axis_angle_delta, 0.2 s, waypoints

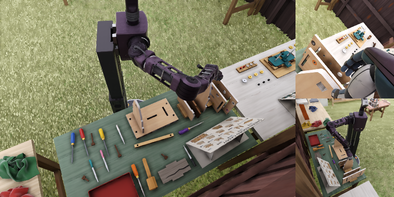R 510 -180 358, 0 0 -100, 84 54 0, 35, tips 13 16 104, 17 64 105, 4 63 105, -11 64 102, -23 65 92. Base. Camera 41 -815 1300, 6 49 -87, 100 -10 1

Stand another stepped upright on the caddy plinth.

position: -0.6 0.8 -2.8; gripper: 3.6; thumb: 0.0 0.0 0.0; index: 0.0 0.1 0.0; middle: 0.0 0.0 0.0; ring: 0.0 0.0 0.0
base: 0.0 0.0 0.0
